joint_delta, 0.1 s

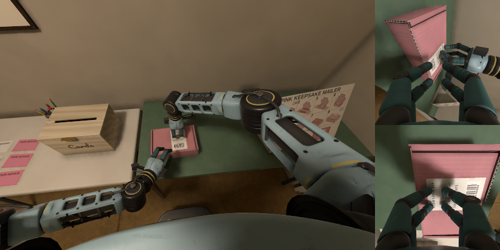R joints 75 4 -105 58 84 -68 -123, 513 -10 86, 1 0 -100, -100 -1 -1, 16, tips 19 -17 132, 19 15 131, -19 15 131, -19 -17 132. L joints 25 50 -88 125 -36 -52 -89, 382 49 127, 77 -42 -48, 48 -11 87, 17, tips 19 16 131, 19 -17 131, -19 -16 131, -19 17 131. Torso joints 794. Base. Head -8 55. Camera 122 -9 703, 57 -8 -82, -14 -99 0

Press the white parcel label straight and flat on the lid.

R518532502574495489539503t500499501i500500500m500500500r500496501 L493646506574459556562501t500500500i500500500m500500500r500500500 B500500500 E500500
